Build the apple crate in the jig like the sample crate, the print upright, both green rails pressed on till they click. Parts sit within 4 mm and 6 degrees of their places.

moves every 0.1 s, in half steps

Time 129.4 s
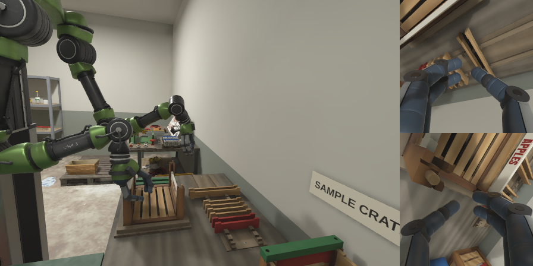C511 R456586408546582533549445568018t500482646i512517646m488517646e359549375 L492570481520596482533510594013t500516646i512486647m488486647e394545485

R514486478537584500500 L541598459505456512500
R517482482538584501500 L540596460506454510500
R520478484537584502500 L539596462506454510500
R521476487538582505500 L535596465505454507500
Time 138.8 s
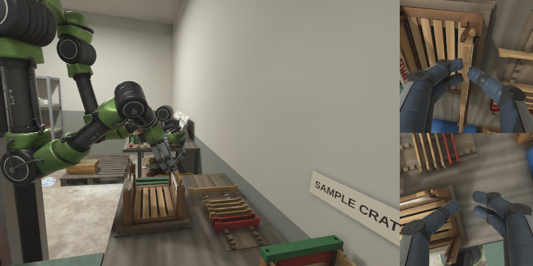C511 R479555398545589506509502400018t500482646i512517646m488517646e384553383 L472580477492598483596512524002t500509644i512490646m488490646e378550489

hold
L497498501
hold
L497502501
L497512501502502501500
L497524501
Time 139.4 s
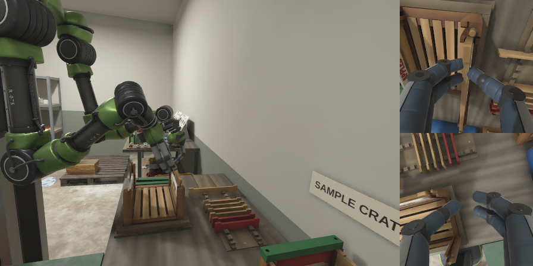C511 R479555398545589506509502400018t500482646i512517646m488517646e384553383 L472580477493598483597511524002t500509644i512490646m488490646e377551489

L496532503
L496532503
L497526501
L497516501
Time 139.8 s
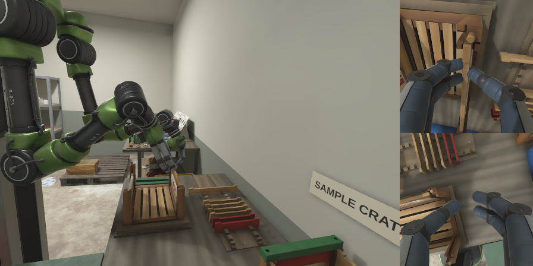C511 R479555398545589506509502400018t500482646i512517646m488517646e384553383 L472585477492598484597512523002t500509644i512490646m488490646e376551489

hold
hold
L497500501
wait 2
Lt500487494i500513494m500514494
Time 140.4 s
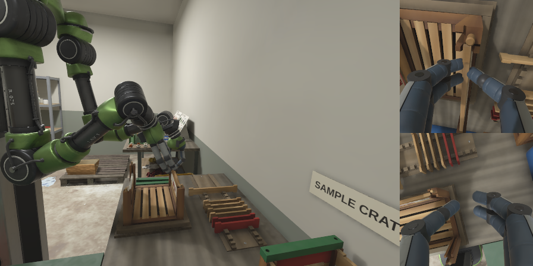C511 R479555398545589506509502400018t500482646i512517646m488517646e384553383 L472587477492598484597512523002t500509644i512490646m488490646e376551489

Lt500499500i500501500m500501500
Lt500501500i500499500m500499500
Lt500502500i500497500m500497500
Lt500503499i500497499m500497499
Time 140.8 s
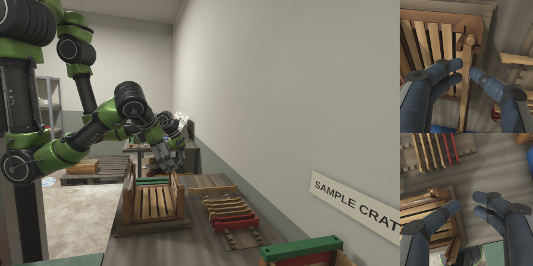C511 R479555398545589506509502400018t500482646i512517646m488517646e384553383 L472587477492598484597512523008t500512645i512487646m488487647e376551489

Lt500505500i500495500m500495500
Lt500506500i500496500
Lt500504501
hold
hold
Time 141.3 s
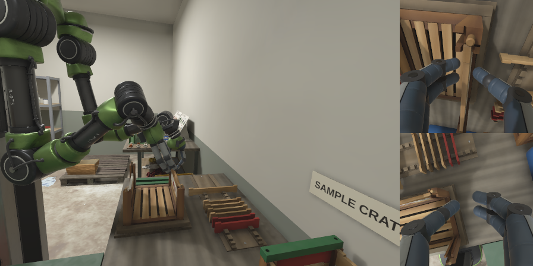C511 R479555398545589506509502400018t500482646i512517646m488517646e384553383 L472587477492598484597512523018t500518645i512483646m488483647e376551489

L497492501501498498500
L497480501
L497472501501492498500
L498474499503484499500
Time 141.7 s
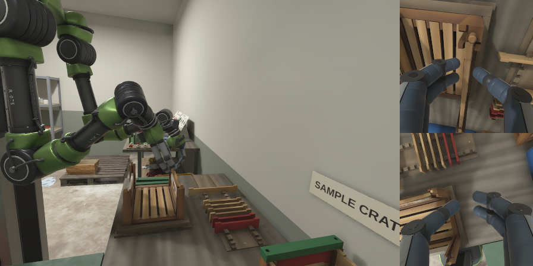C511 R479555398545589506509502400018t500482646i512517646m488517646e384553383 L472584477493598484596511526018t500518645i512483646m488483647e376551489

L504478500503474499500
L513482501504468500500
L526482503503464499500
L535484503504460497500
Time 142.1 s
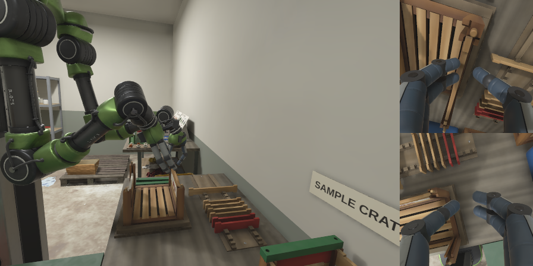C511 R479555398545589506509502400018t500482646i512517646m488517646e384553383 L475581478496599485589510544018t500518645i512483646m488483647e379550488

L544488504504458497500
L545496505505456496500
L545506505505456496500
L544516504505456496500
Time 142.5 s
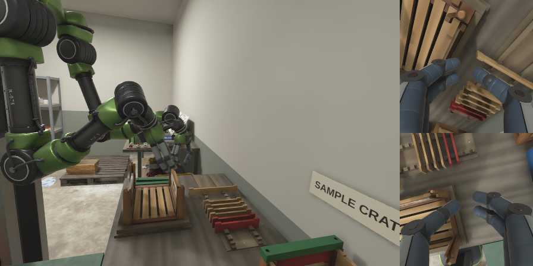C511 R479555398545589506509502400018t500482646i512517646m488517646e384553383 L483581478502599487575507566018t500518645i512483646m488483647e386548486

L542524503503456495500
L542530503503456495500
L542534503501454494500
L540534502501454494500
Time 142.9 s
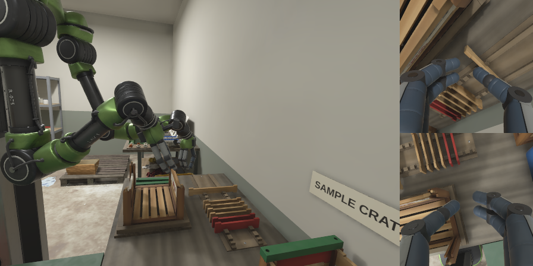C511 R479555398545589506509502400018t500482646i512517646m488517646e384553383 L491586479508599490555504584018t500518645i512483646m488483647e392545484

L540536502500454491500
L538538501500456491500
L538538501499456493500
L538538501499456493500
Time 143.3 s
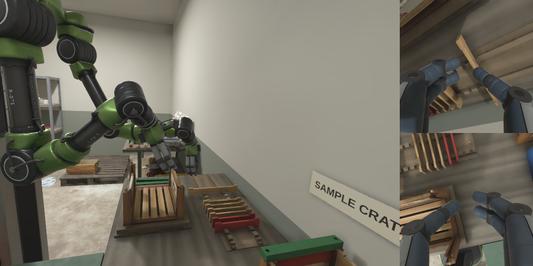C511 R479555398545589506509502400018t500482646i512517646m488517646e384553383 L499593479514599493530502595018t500518645i512483646m488483647e399542482

L536538501499456493500
L536538501498456492500
L533538502499456490500
L530538500497456489500
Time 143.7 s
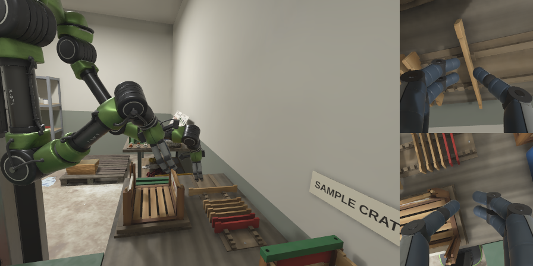C511 R479555398545589506509502400018t500482646i512517646m488517646e384553383 L505600479521598497504502600018t500518645i512483646m488483647e407537480

L522538501498458492500
L515534502498460492500
L508528502497466494500
L502522501498472495500
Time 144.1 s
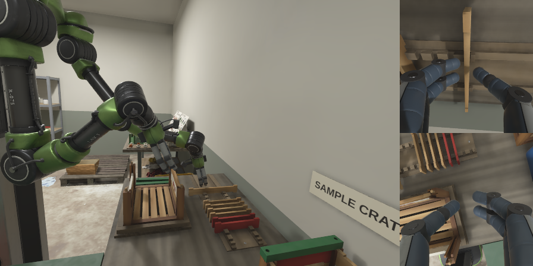C511 R479555398545589506509502400018t500482646i512517646m488517646e384553383 L508606480525597501482504598018t500518645i512483646m488483647e414532478

L497514501497482496500
hold
hold
hold
hold
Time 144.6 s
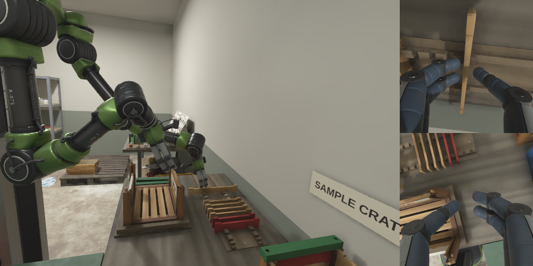C511 R479555398545589506509502400018t500482646i512517646m488517646e384553383 L508607480526596502476505597018t500518645i512483646m488483647e416530478

L497516501t500498499i500501499m500502499
L498530499t500490496i500507497m500508497
L498534499t500496499i500502500m500503499
L500522500t500489496i500508498m500508497
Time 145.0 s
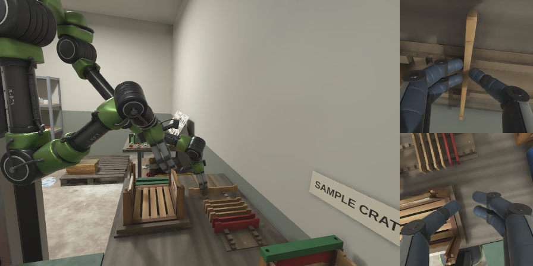C511 R479555398545589506509502400018t500482646i512517646m488517646e384553383 L509612479526596502476505597008t500512643i512486645m488488645e418529478

L497512501t500504502i500498502m500498502
Lt500500501i500501500m500501500
Lt500495499i500504499m500505499
Lt500491497i500507498m500508498
